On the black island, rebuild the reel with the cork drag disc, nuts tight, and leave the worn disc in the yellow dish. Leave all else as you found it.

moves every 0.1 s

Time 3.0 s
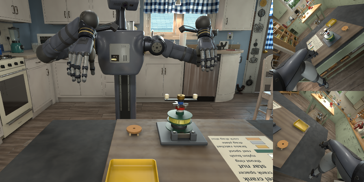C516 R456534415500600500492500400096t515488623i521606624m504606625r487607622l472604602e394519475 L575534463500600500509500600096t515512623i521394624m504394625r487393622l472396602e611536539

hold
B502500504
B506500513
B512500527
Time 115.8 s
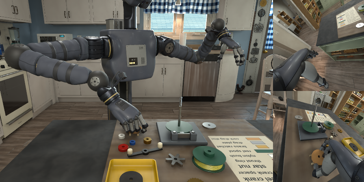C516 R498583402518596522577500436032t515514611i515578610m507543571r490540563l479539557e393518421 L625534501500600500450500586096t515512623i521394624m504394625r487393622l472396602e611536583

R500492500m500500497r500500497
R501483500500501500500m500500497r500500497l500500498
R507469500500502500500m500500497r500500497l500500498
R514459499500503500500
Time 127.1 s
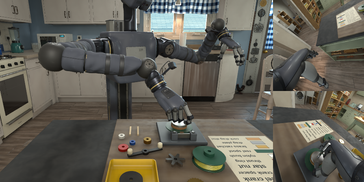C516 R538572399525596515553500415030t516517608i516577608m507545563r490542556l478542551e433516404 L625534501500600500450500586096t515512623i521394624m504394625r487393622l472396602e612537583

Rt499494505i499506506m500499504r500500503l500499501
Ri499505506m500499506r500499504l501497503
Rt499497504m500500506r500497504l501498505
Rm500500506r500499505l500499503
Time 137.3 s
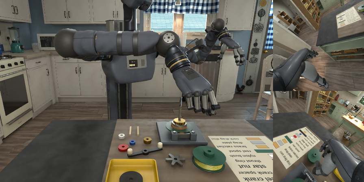C516 R547554369521597509535501406021t516522606i517572608m506543574r490541566l479539560e448507403 L625534501500600500450500586096t515512623i521394624m504394625r487393622l472396602e612537583

R508540472498501502500e520518499
R506542479498501502500e517517500
R504533488498501502500
R501521496499501502500
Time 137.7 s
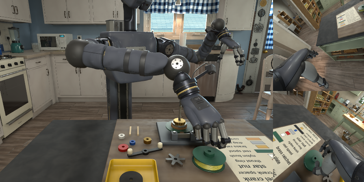C516 R549570359517598507534500406021t516522606i517572608m506543574r490541566l479539560e455514403 L625534500500600500450500586096t515512623i521394624m504394625r487393622l472396602e612537583

R500510500
R500505500
R500502500
hold
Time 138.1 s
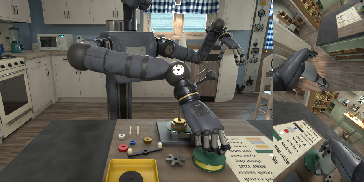C516 R549573359516598506534500406021t516522606i517572608m506543574r490541566l479539560e456516403 L625534501500600500450500586096t515512623i521394624m504394625r487393622l472396602e612537583

hold
hold
R500510500
R500518500t501504500i501496500
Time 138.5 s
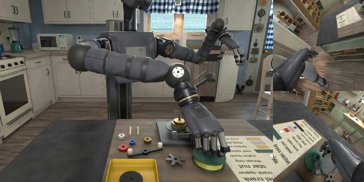C516 R549576359516598506534500406021t516522606i517572608m506543574r490541566l479539560e456517403 L625534501500600500450500586096t515512623i521394624m504394625r487393622l472396602e612537583

R500515500i501495500
R500506500t501504500
Ri500495500
Rt500497500i500495500
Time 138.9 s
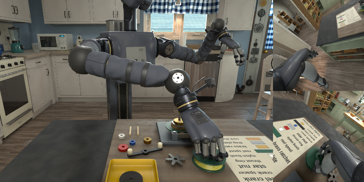C516 R549579359516598506534500406014t517526606i518566608m506543574r490541566l479539560e456519403 L625534501500600500450500586096t515512623i521394624m504394625r487393622l472396602e612537583

Ri500495500
Rt500501500i500499499
Rt500507499i501496498m500500498r500500498l500500498
Rt501511497i502493496m500500497r500500497l501500497
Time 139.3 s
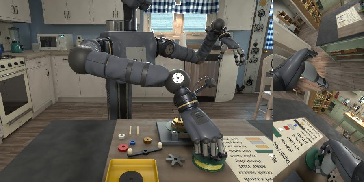C516 R549579359516598506534500406013t517526606i518564607m506543573r490541565l479539559e456519403 L625534501500600500450500586096t515512623i521394624m504394625r487393622l472396602e612537583

R500498500t501510497i502491496m500500497
R500491500t501511496i502489495m500500497r500500497l501501497
R499480501m500500497r500500497
R498464505i501488495m500500497l500500498e493479500
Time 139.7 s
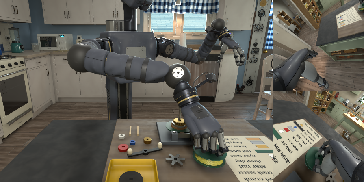C516 R549573359516598506533500406012t518527607i518565608m506543569r490541561l479540555e456517403 L625534500500600500450500586096t515512623i521394624m504394625r487393622l472396602e612537583

R497452511499499500500m500500497r500500497l500500498e491473500
R495449518e487473501
R493452525500499500500m500500497r500501497l500501498e487477501
R491457532e485478502
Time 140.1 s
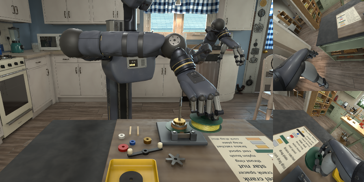C516 R547552368517598505535499406012t518527607i517565608m506543566r490541558l479540553e451506403 L625534501500600500450500586096t515512623i521394624m504394625r487393622l472396602e612537583

R488463538501499500500i503488494m500500497r499501498l500501498e483478503
R487469543
R487475546
R486485548500499501500i501487493m500502499r500501499l500501499
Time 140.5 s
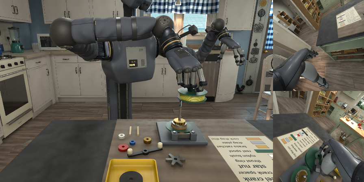C516 R541540387517598506535499406012t518528607i519565609m506543563r490541557l478541551e443498405 L625534501500600500450500586096t515512623i521394624m504394625r487393622l472396602e612537583

R487494545
R491503531501499500500e493497501
R496508516501499500500e496500500
R498508506e499501500
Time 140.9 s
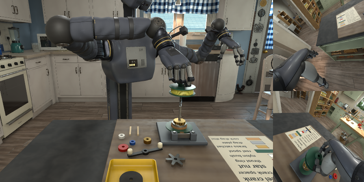C516 R538541399517598506537499407013t518527607i517565608m506545563r490542556l478542551e440496405 L625534501500600500450500586096t515512623i521394624m504394625r487393622l472396602e612537583

R499505503
hold
hold
hold
hold
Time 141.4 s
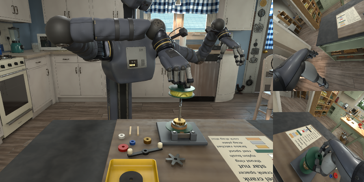C516 R538542399516598506537500407013t518527607i517565608m506545563r490542556l478542551e440497405 L625534501500600500450500586096t515512623i521394624m504394625r487393622l472396602e612537583

R500505500
R500511500
R499518500
R499524500
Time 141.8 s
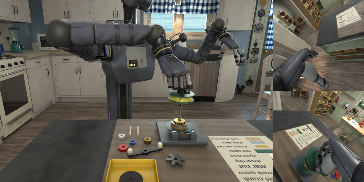C516 R538548399516598506537500407013t518527607i517565608m506545563r490542556l478542551e440499405 L625534501500600500450500586096t515512623i521394624m504394625r487393622l472396602e612537583

R500532500
R500537500e502516497
R500533500t499510496r500501499e502512498
R500525500
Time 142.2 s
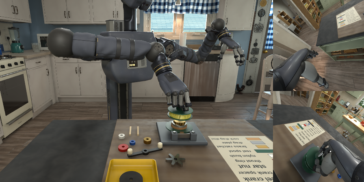C516 R538563399516598506537500407013t518527607i517565608m506545563r490543556l478542551e441506403 L625534500500600500450500586096t515512623i521394624m504394625r487393622l472396602e612537583

R500515500
R500507500t499507497i502490495
Rt500503499i501497499
Rt500499500i500501500
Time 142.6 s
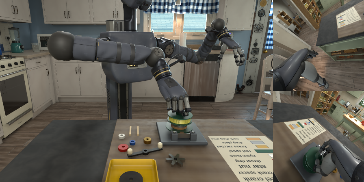C516 R538566399516598506537500407013t517527607i518565609m506545563r490543555l478542551e441508403 L625534501500600500450500586096t515512623i521394624m504394625r487393622l472396602e612537583

Rt500498500i499502500
Rt500496501i499503500
Rt500495501i500504500
Rt500496499i500505499m500499505r500500503l500498504
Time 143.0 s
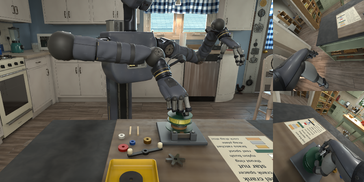C516 R538566399516598506537500407020t517522608i517569609m506545563r490543556l478542551e441508403 L625534501500600500450500586096t515512623i521394624m504394625r487393622l472396602e612537583

Rt500499498i500503499m500498507r500499504l500499503
R500497500m500498507r500498507l501498506
R500485500m500500506r500499504l501499503
R499473500m500500505l500500502
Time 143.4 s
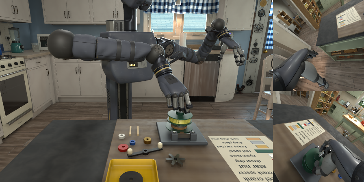C516 R538561399516598506537500407020t517522606i517571608m506543572r490541562l479539556e441507403 L625534500500600500450500586096t515512623i521394624m504394625r487393622l472396602e612537583

R498469500r500500502l500500502
R495473500
R483486498r500500502
R469501496r500500502l500500502e468500504
